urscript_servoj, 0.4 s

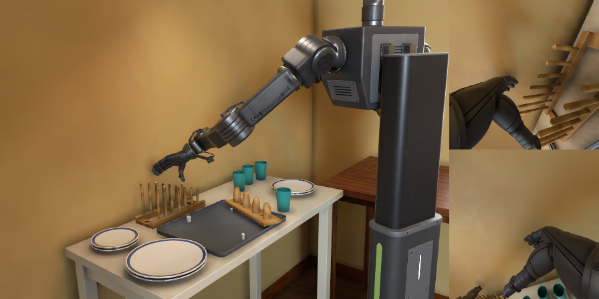R joints 33 29 -17 101 -103 54 -132, 580 -85 1252, -3 96 -29, 100 4 0, 81, tips 13 -10 103, 18 89 104, 3 90 105, -11 90 102, -24 88 86. L joints 23 46 -37 76 -3 -70 38, 510 511 941, -24 60 -76, -93 -37 0, 81, tips 11 31 90, 18 -110 90, 4 -110 92, -11 -110 89, -24 -101 75. Torso joints 911. Base. Camera -861 1039 1386, 85 -48 -23, -49 -87 -3
servoj([0.5756, 0.4985, -0.3010, 1.7611, -1.8018, 0.9348, -2.3042]) # right
rq_move(0) # right
set_thumb([0.013, -0.010, 0.103]) # right
set_index([0.018, 0.089, 0.104]) # right
set_middle([0.003, 0.090, 0.105]) # right
set_ring([-0.011, 0.090, 0.102]) # right
set_little([-0.024, 0.088, 0.086]) # right
servoj([0.3975, 0.8065, -0.6389, 1.3224, -0.0463, -1.2213, 0.6615]) # left
rq_move(0) # left
set_thumb([0.011, 0.031, 0.090]) # left
set_index([0.018, -0.110, 0.090]) # left
set_middle([0.004, -0.110, 0.092]) # left
set_ring([-0.011, -0.110, 0.089]) # left
set_little([-0.024, -0.101, 0.075]) # left
set_torso([0.911])
set_base([0.000, 0.000, 0.0000])

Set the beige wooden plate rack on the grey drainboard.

servoj([0.4034, 0.7747, -0.6506, 1.2597, -0.0725, -1.1820, 0.6785]) # left
set_thumb([0.013, 0.022, 0.097]) # left
set_index([0.018, -0.100, 0.098]) # left
set_middle([0.004, -0.105, 0.096]) # left
set_ring([-0.011, -0.102, 0.094]) # left
set_little([-0.023, -0.097, 0.079]) # left
